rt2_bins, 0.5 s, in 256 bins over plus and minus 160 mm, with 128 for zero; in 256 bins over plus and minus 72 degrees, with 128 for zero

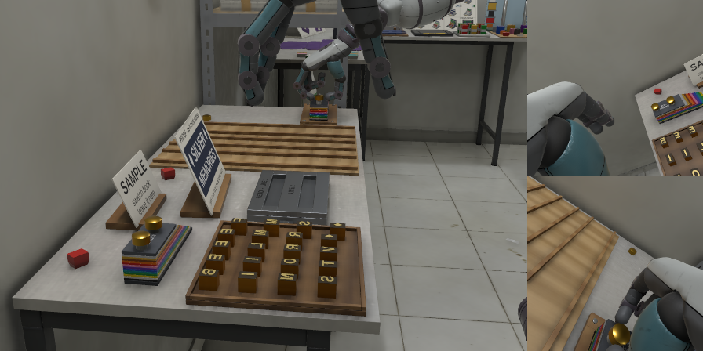R 634 -477 65, 1 0 -100, 100 -1 1, 15, tips 23 32 134, 26 80 135, 9 54 80. L 580 469 291, 0 0 -100, -98 -20 0, 119, tips 22 14 152, 30 -130 154, 6 -130 154. Base. Camera 545 1114 415, 14 -93 -34, -99 -15 0

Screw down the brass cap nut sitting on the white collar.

0 130 128 128 127 128 176 224 129 129 128 128 130 128 128 127 137 128 128 128 128 128 128 0 128 128 128 128 128 128 128 128 128 128 128 128
